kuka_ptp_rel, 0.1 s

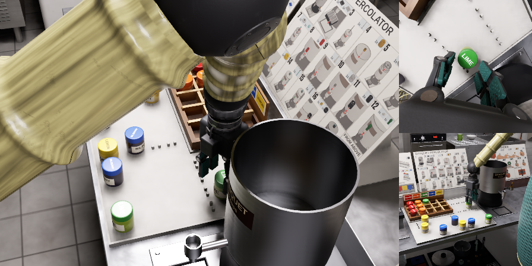R joints 132 22 24 113 -56 -39 41, 683 -170 84, 1 0 -100, 16 -99 0, 54. Torso joints 599. Camera 232 -666 842, 45 56 -69, 80 -60 2

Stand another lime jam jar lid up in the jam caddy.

PTP_REL {A1 -0.54, A2 -0.38, A3 -0.38, A4 -0.03, A5 -0.33, A6 0.83, A7 0.29}
